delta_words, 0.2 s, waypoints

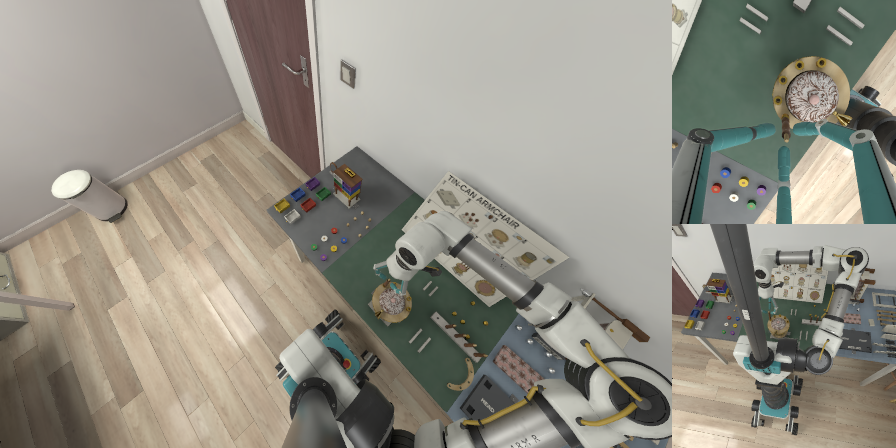R 172 774 190, -1 100 1, -73 0 -69, 25, tips 0 -19 200, 16 9 200, -16 9 199. Base. Camera 1773, 0 89 45, 100 0 0

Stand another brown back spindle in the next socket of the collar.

R right 26 up 18 near 3 tipaway 0 open 1i501501500m500501500 B500500500
